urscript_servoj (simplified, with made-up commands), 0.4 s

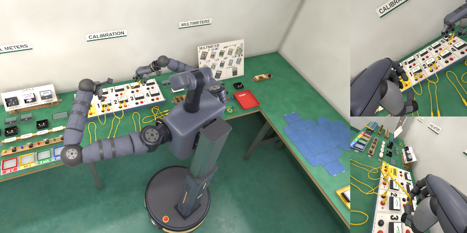R joints 57 36 -49 107 68 -64 9, 553 -49 246, 8 26 -96, 65 72 25, 2, tips 18 34 107, 18 56 109, 6 45 62, -10 43 56, -22 42 51. L joints 106 73 -82 117 100 -71 28, 470 244 372, -8 -19 -98, -92 38 0, 13, tips 18 -27 107, 17 -67 108, 6 -43 74, -10 -40 66, -22 -39 60. Torso joints 719. Base. Camera -406 582 1343, 43 -45 -78, -65 -76 8
right: servoj([0.9963, 0.6357, -0.8502, 1.8648, 1.1817, -1.1095, 0.1612])
right: rq_move(251)
right: set_thumb([0.018, 0.034, 0.107])
right: set_index([0.018, 0.056, 0.109])
right: set_middle([0.006, 0.045, 0.062])
right: set_ring([-0.010, 0.043, 0.056])
right: set_little([-0.022, 0.042, 0.051])
left: servoj([1.8565, 1.2717, -1.4281, 2.0386, 1.7389, -1.2333, 0.4963])
left: rq_move(219)
left: set_thumb([0.018, -0.027, 0.107])
left: set_index([0.017, -0.067, 0.108])
left: set_middle([0.006, -0.043, 0.074])
left: set_ring([-0.010, -0.040, 0.066])
left: set_little([-0.022, -0.039, 0.060])
set_torso([0.719])
set_base([0.000, 0.000, 0.0000])

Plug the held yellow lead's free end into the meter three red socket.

right: servoj([0.8892, 0.6240, -0.8701, 1.8324, 1.0487, -1.1078, 0.4268])
right: rq_move(255)
right: set_thumb([0.018, 0.042, 0.102])
right: set_index([0.021, 0.045, 0.101])
right: set_middle([0.006, 0.045, 0.063])
right: set_ring([-0.010, 0.042, 0.056])
right: set_little([-0.021, 0.041, 0.051])
left: servoj([1.8560, 1.2718, -1.4281, 2.0379, 1.7394, -1.2333, 0.4953])
left: rq_move(220)
left: set_thumb([0.018, -0.027, 0.106])
left: set_little([-0.021, -0.039, 0.059])
